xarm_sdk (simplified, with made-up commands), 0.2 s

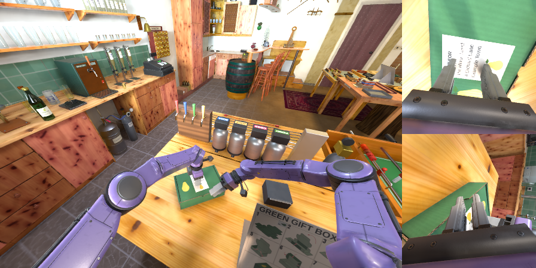R 454 -143 118, -12 83 -54, -7 53 84, 16. L 562 -74 91, 3 1 -100, -99 -13 -3, 47. Base. Camera 132 -16 765, 77 -15 -62, -19 -98 0
right.set_servo_cartesian([454.4, -142.8, 118.3, 122.6, -0.1, -172.1])
right.set_gripper_position(145)
left.set_servo_cartesian([562.1, -73.8, 91.5, -178.3, 0.1, -82.4])
left.set_gripper_position(423)
base.move(0.0, 0.0, 0.0)

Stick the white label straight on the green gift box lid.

right.set_servo_cartesian([457.3, -143.5, 117.2, 122.5, -0.2, -172.1])
left.set_servo_cartesian([563.1, -73.8, 85.9, -178.2, 0.2, -82.3])
left.set_gripper_position(424)
